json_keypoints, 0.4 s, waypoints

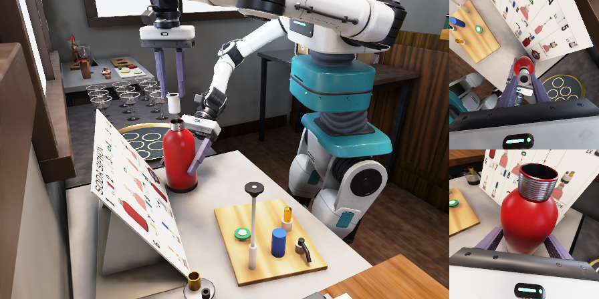R 526 106 815, 51 63 -59, 77 -63 0, 93. L 520 98 1042, 0 0 -100, 96 -29 0, 37. Base. Camera 487 972 1295, -11 -89 -45, -99 13 -2
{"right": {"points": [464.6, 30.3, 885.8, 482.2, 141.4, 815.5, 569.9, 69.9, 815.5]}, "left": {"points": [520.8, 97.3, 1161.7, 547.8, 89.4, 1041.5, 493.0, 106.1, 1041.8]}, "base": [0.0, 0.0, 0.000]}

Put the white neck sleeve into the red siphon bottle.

{"right": {"points": [464.3, 30.3, 886.8, 486.0, 138.1, 816.4, 565.7, 73.0, 816.5]}, "left": {"points": [510.2, 72.6, 1146.5, 525.2, 86.1, 1027.7, 506.0, 91.9, 1027.7]}, "base": [-0.1, -0.1, 0.000]}
